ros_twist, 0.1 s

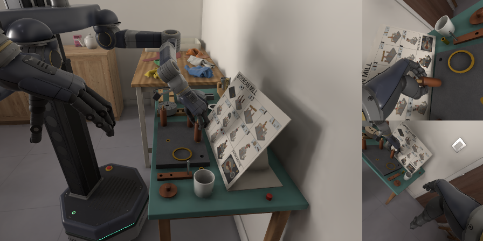R 440 -509 1094, 0 0 -100, 82 57 0, 96, tips 15 -12 123, 21 106 124, 4 106 125, -13 107 122, -28 104 102. L 579 -44 849, 15 24 -96, -85 52 -1, 23, tips 15 -28 124, 24 -66 124, 5 -66 125, -10 -43 56, -22 -42 51. Base. Camera 707 -766 1301, -23 83 -51, 97 26 -1

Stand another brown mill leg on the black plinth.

right_twist: {linear: {x: 0.000, y: 0.000, z: 0.000}, angular: {x: 0.00, y: 0.00, z: 0.00}}
right_gripper: {position: 0.096}
right_thumb: {thumb_x: 0.000, thumb_y: 0.000, thumb_z: 0.000}
right_index: {index_x: 0.000, index_y: 0.000, index_z: 0.000}
right_middle: {middle_x: 0.000, middle_y: 0.000, middle_z: 0.000}
right_ring: {ring_x: 0.000, ring_y: 0.000, ring_z: 0.000}
right_little: {little_x: 0.000, little_y: 0.000, little_z: 0.000}
left_twist: {linear: {x: -0.009, y: 0.003, z: -0.010}, angular: {x: -0.04, y: 0.08, z: -1.61}}
left_gripper: {position: 0.008}
left_thumb: {thumb_x: 0.000, thumb_y: 0.000, thumb_z: 0.000}
left_index: {index_x: 0.000, index_y: 0.000, index_z: 0.000}
left_middle: {middle_x: 0.000, middle_y: 0.000, middle_z: 0.000}
left_ring: {ring_x: 0.000, ring_y: 0.000, ring_z: 0.000}
left_little: {little_x: 0.000, little_y: 0.000, little_z: 0.000}
cmd_vel: {linear: {x: 0.000, y: 0.000}, angular: {z: 0.00}}
